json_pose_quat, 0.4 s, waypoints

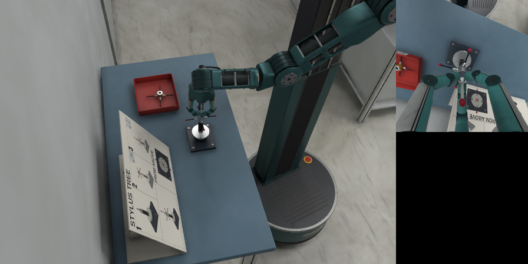R -113 -491 171, 1 -1 -100, 88 -47 1, 10, tips 0 -13 151, 12 7 151, -11 7 152. Base. Camera 664 -918 1254, -52 28 -81, 46 89 1
{"arm": {"position": [-0.113, -0.491, 0.171], "rotation": [0.005, 0.857, 0.515, 0.000], "gripper": 0.010, "thumb": [0.000, -0.013, 0.151], "index": [0.012, 0.007, 0.151], "middle": [-0.011, 0.007, 0.152]}, "base": [0.000, 0.000, 0.000]}

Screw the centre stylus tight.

{"arm": {"position": [-0.113, -0.491, 0.172], "rotation": [0.001, 0.837, 0.547, -0.001], "gripper": 0.013, "thumb": [0.000, -0.015, 0.151], "index": [0.013, 0.007, 0.151], "middle": [-0.012, 0.007, 0.152]}}
